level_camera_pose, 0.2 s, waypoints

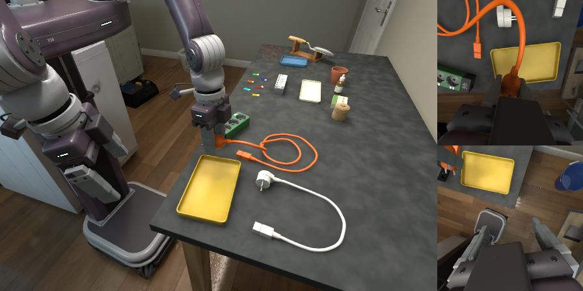R -192 311 288, 23 96 12, 14 9 -99, 93. L -12 387 456, 7 100 -7, -52 -2 -86, 36. Camera 1362, 0 65 76, 100 0 0
R452578322523596512514509401093 L497597364507600493448498414036

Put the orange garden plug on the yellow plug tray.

R451578321522597512513509401093 L494600351505600492445497417000
